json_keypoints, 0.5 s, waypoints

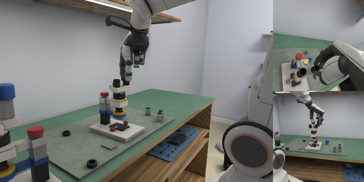R 560 36 248, 6 2 -100, 92 -39 5, 18, tips 22 48 176, 34 88 178, 8 87 177, -14 61 79, -31 60 72. Base. Camera -117 462 359, 80 -56 -21, -57 -82 1
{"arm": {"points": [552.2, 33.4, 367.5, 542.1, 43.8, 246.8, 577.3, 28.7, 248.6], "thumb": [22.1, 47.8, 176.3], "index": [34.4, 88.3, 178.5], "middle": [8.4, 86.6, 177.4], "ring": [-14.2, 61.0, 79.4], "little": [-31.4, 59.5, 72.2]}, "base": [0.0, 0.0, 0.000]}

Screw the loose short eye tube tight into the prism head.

{"arm": {"points": [553.1, 37.1, 367.8, 556.5, 49.8, 248.0, 564.3, 27.5, 248.2], "thumb": [23.0, 55.3, 174.2], "index": [32.9, 80.9, 176.3], "middle": [8.2, 83.3, 176.2], "ring": [-14.2, 60.6, 79.6], "little": [-30.3, 59.5, 72.7]}, "base": [-0.1, 0.0, 0.000]}
